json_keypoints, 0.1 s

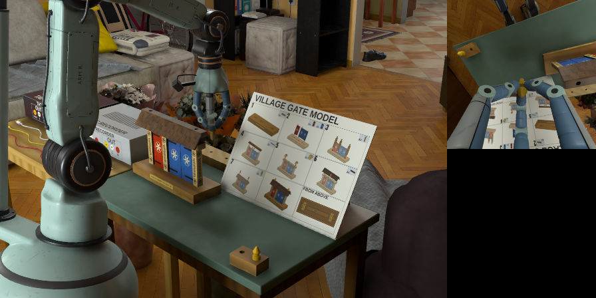R 320 -106 269, 0 -1 -100, 84 54 -1, 10, tips 0 -12 146, 11 7 146, -12 6 146. Base. Camera -877 -978 812, 76 53 -38, 57 -82 -1
{"arm": {"points": [320.1, -104.4, 389.1, 307.2, -114.0, 269.3, 332.4, -98.0, 269.0], "thumb": [0.0, -12.1, 146.1], "index": [11.4, 6.6, 146.2], "middle": [-11.9, 6.4, 146.0]}, "base": [0.0, 0.0, 0.000]}

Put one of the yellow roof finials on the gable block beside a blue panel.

{"arm": {"points": [360.0, -53.9, 386.2, 353.0, -60.5, 266.1, 368.7, -48.1, 266.2], "thumb": [0.0, -4.6, 142.3], "index": [0.8, 0.6, 140.3], "middle": [-2.1, 0.7, 140.3]}}
